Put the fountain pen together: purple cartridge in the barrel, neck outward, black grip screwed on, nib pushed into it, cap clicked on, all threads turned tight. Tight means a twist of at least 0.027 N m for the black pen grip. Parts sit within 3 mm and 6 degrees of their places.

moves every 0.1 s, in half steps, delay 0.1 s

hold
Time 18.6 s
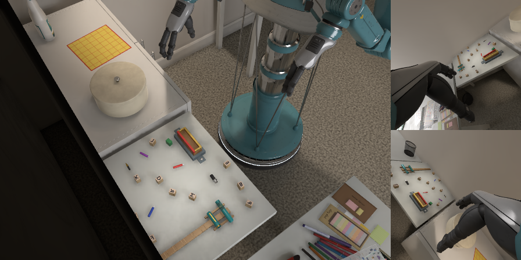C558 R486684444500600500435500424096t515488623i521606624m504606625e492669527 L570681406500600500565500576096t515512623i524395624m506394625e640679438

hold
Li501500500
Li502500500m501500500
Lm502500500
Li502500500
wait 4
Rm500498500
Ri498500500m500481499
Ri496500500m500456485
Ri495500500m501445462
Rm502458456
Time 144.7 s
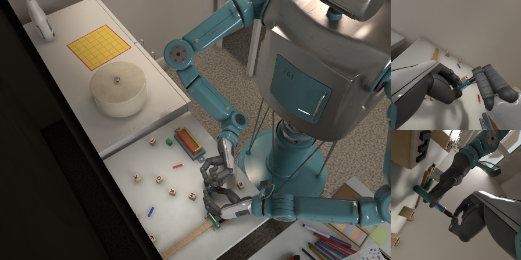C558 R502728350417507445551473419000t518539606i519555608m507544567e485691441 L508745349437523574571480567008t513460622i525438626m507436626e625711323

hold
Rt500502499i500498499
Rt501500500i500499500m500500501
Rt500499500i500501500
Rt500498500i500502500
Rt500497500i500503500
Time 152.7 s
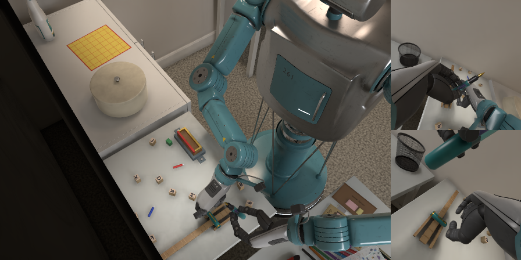C558 R507742332500600501419500442012t517528607i517567608m507543574e507698418 L524707318445533577559451563008t512460622i525439626m507436626e638681309

hold
hold
hold
R502512496e499496497
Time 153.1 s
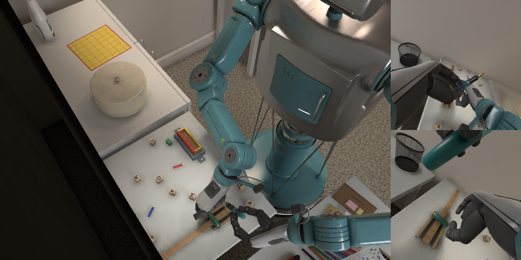C558 R507742332501600500418501442012t517528607i517567608m507543574e507697418 L524708318445533577559451563008t512460622i525439626m507436626e638681309

R503526493499498502500e499490493
R506540491501496503500e504492491
R506548490e510496491
R504544491500498500500e510496491
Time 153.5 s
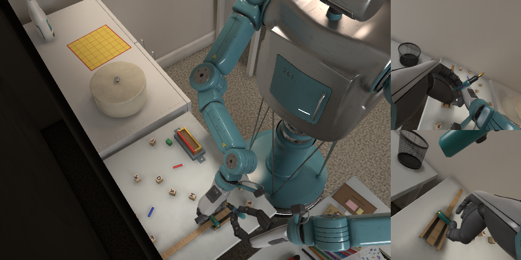C558 R508750331500600500419500441012t517528607i517567608m507543574e508696416 L524708318445533577559451563008t512460622i525439626m507436626e638681309

R502534494e505494493
R501524498e502496496
R500516500
R500506500
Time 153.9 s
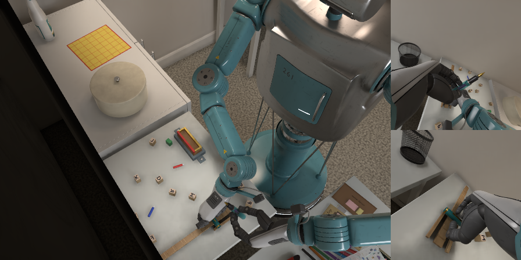C558 R508755330500600500420500441012t517528607i517567608m507543574e509695415 L524708318445533577559451563008t512460622i525439626m507436626e638681309

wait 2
Rt500503500i500497500
Rt501505500i501495500
hold
Rt500499500i500495500
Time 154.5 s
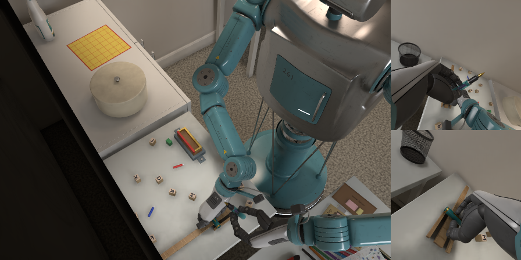C558 R508755330500600500420500440008t517530607i518563608m507543574e509696415 L524707319445533577560451563008t512460622i525439626m507436626e638681309

Ri500495500
Ri500495500
Ri500495501
Rt500501499i500499499
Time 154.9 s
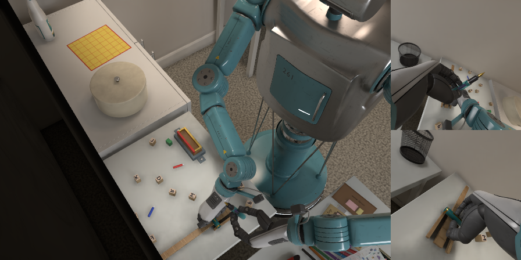C558 R508755330500600500420500441007t517529607i518558608m507543574e509695415 L524708318445533577559451563008t512460622i525439626m507436626e638681309

Rt501504498i501498498m500500499
Rm500500497
Rt501504498i501496498
R500500500i500494498m500500497
R501496498t500504498m500500497
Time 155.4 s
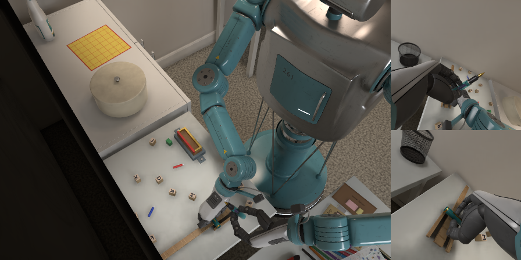C558 R508755330500600500420500441006t518531606i519560608m507544571e509696415 L524707319445533577560451563008t512460622i525439626m507436626e638681309

R501486498i501493497m500500497
R500474500499500502500t500505499i501495498m500500497
R497460501t500506498i501494498m500500497
R497450503497498503500i501493497m500500497 L499500502497500497500
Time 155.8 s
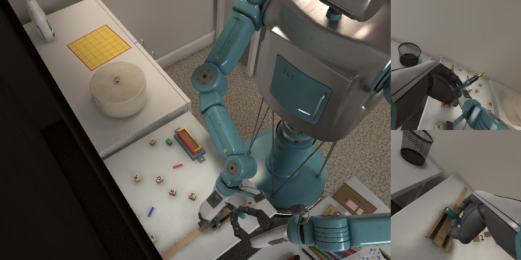C558 R508752330499600500420499441003t518533606i519557607m507544567e507694415 L524707318445533577560451563008t512460622i525439626m507436626e638681309

R495438513491492511500t501507497m500500497 L499498508493504491500
R491430527484488524500 L500496515490508483500
R487424538478484534500e441478545 L501496520484512476500
R485422543473480539500i502492496m500501499e438474552 L502496522480514470500
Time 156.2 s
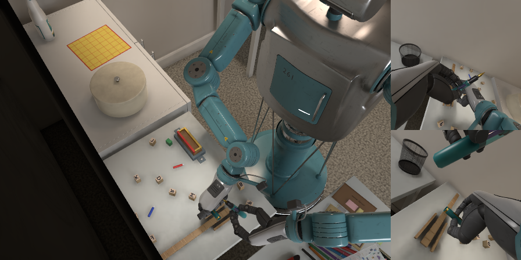C558 R506738333488599491424485436002t518534606i518558608m507544564e498690422 L524707320451541577558449564008t512460622i525439626m507436626e634678308

R483422547471478540500e440474558 L503494525479516466500
R482424549472476543500e444474557 L502494527477516465500
R482422549473476545500e451472556 L501494529476518462500
R485420548473478545500e455470557 L500496532473520459500
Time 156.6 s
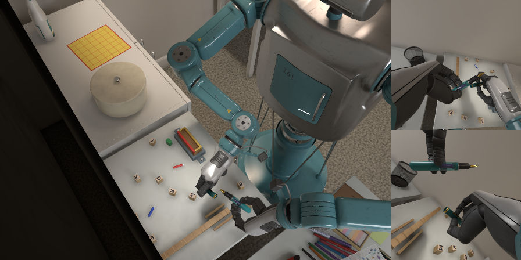C558 R501721342462587467446451432002t518534606i519557608m507545563e486685434 L526707326472563573552446566008t512460622i525439626m507436626e624671307

R483420547473478545500e459468559 L499494534473520459500
R484426545476478544500e464468561 L501496535473520459500e424454512
R491440533481480537500e474474548 L502496527477516465500
R501458518484486530500e487484527 L502496522481512473500
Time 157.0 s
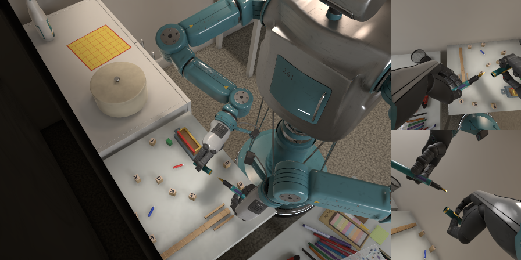C558 R498704351445563446477426437002t518534606i520557608m507545563e479678446 L527707332503579561546445570008t512460622i525439626m507436626e609662310

R513484494491492518500 L501500513489508485500
R521504480495496507500 L500500506496504494500
R520512478 L500500500
R515510484
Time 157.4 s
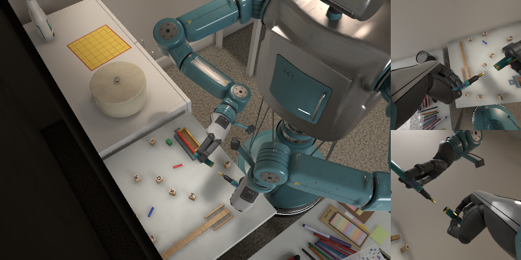C558 R501701350442553439489420441002t518534606i520557608m507545563e480679444 L528707334514583555544445571008t512460622i525439626m507436626e604660311

R507506492
hold
hold
R500500500498502499500
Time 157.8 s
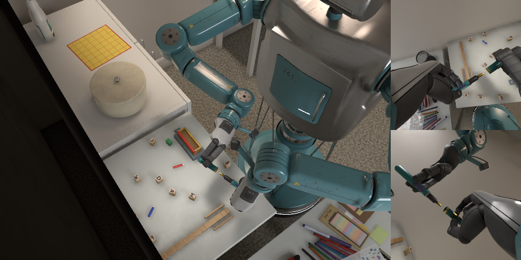C558 R502702348442553439488420441002t518534606i520557608m507545563e481680442 L528707334513582555544445571008t512460622i525439626m507436626e604660311

R500502500496506498500
R500504500494508498500
R503504499495508496500
R511506494497506497500
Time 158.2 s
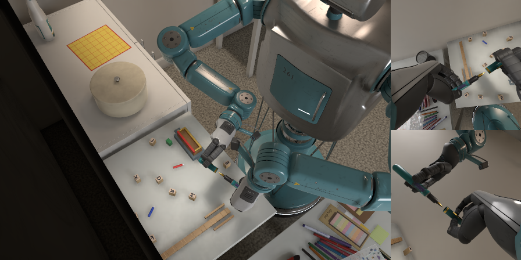C558 R502702348440552440484418445002t518534606i520557608m507545563e482682441 L528707334513582555544445571008t512460622i525439626m507436626e604660311

R520508487e515506474
R523506486
R520504487
R515504491
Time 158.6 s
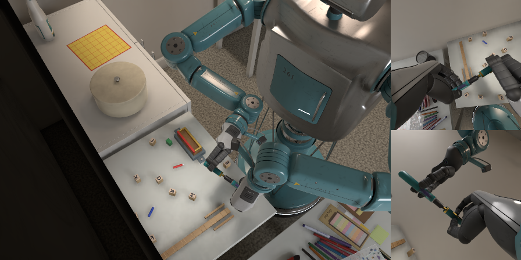C558 R506704346439553440483418445002t518534606i520557608m507545563e485684436 L528707334513582555544445571008t512460622i525439626m507436626e604660311

R512504492
R512506492
R515506491
R520506489
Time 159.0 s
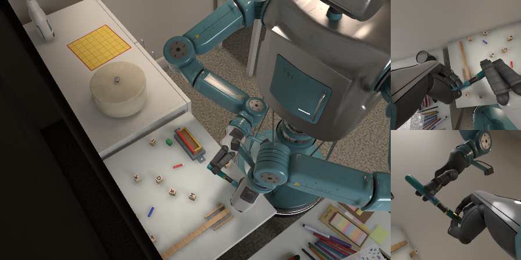C558 R509705344439553440483418445002t517534606i520557608m507545563e487685433 L528707334513582555544445571008t512460622i524439626m507436626e604660311

R517504490
R515504491
R509502493t502506497m500501499
R506502496
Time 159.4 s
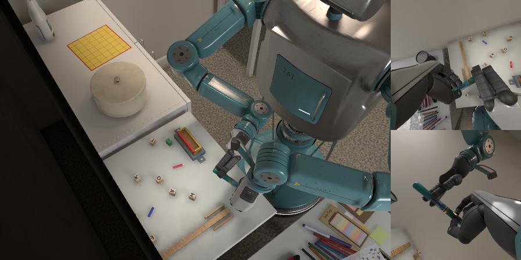C558 R511705342439553440483418445002t518534606i520557608m507545563e489687431 L528707334513582555544445571008t512460622i524439626m507436626e604660311

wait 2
Rt501505498i500494497
Rt501502499i500498499
Rt500499500i500501500
Rt500498500
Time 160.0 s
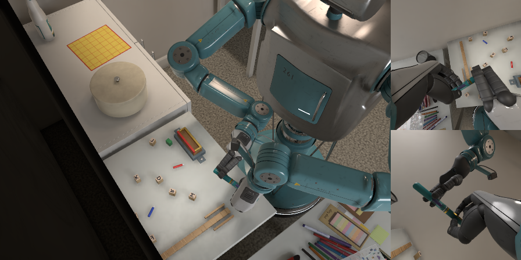C558 R512705342439553440483418445003t518534606i519558608m507546562e489687431 L528707334513582555544445571008t511460622i524439626m507436626e605660311

Rt500497500i500501499
Rt500497500i500502500
Rt500494501i500507499m500499502
Rt500492500i499510500m500498506
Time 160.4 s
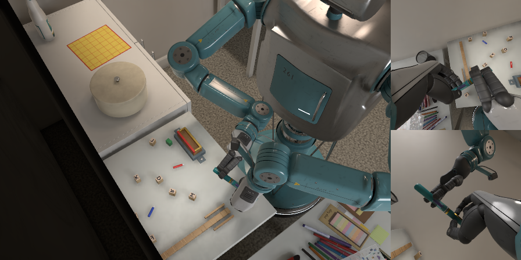C558 R512706342440553440483418445008t517530606i519561608m507546562e490687430 L528707334513582555544445571008t511460622i524439626m507436626e604660311

Rt499495501i498508500m500498507
Rt499498500m500499507
Rm499500506
R500496504
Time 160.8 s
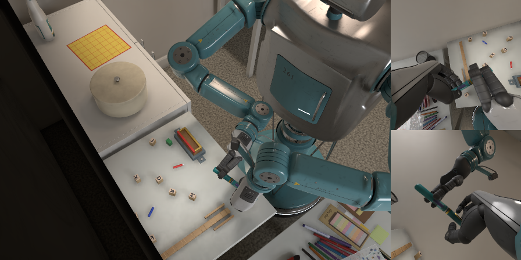C558 R512706342439553440483418445017t517524607i517569608m507543570e490687430 L528707334513582555544445571008t511460622i524439626m507436626e604660311

R503492510m500500503e496490498
R507484520
R509476532
R510466545
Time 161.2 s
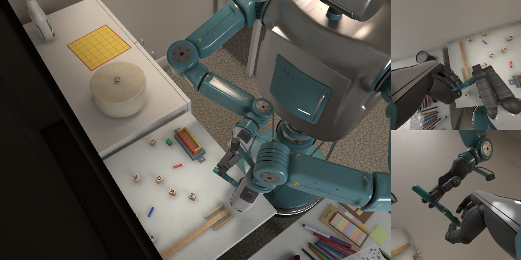C558 R513703345439553440483418445017t516524607i517570608m506543574e488685431 L528707334513582555544445571008t511460622i524439626m507436626e604660311

R510462549
R508470540
R504480527e493486506
hold
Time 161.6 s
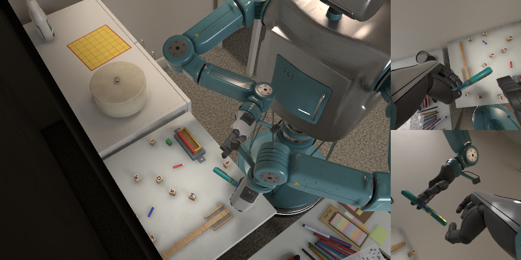C558 R515697354440553440483418445017t516524607i517570608m507543574e486683434 L528707334513582555544445571008t511460622i524439626m507436626e604660311

R500496504
hold
R500500500
hold
Rt504502501i499503502m500500501
Rt526515503i499520508m499499515
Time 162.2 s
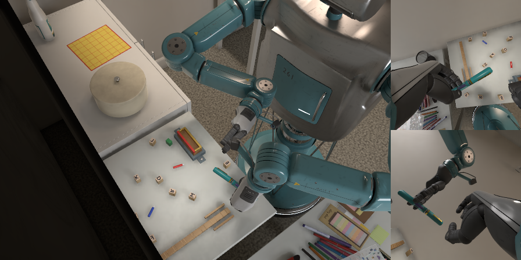C558 R515696355439553440483418445017t516524607i517570608m507543574e485682434 L528707334513582555544445571008t511460622i524439626m507436626e604660311

Rt544533496i501548505m497529545
Rt545551482i504558494m497581544
Rt524558469i510551482m499602515
Rt496551469i508525486m501578487
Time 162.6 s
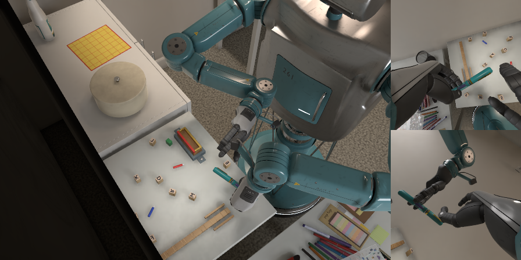C558 R515696355439553440483418445031t566562600i518624612m503593627e485682434 L528707334513582555544445571008t511460622i524439626m507436626e604660311

Rt488532478i506509492
Rt488515490i503504495m500510491
Rt494505498m500507492
R497504501502500496500 L498504504501500503500
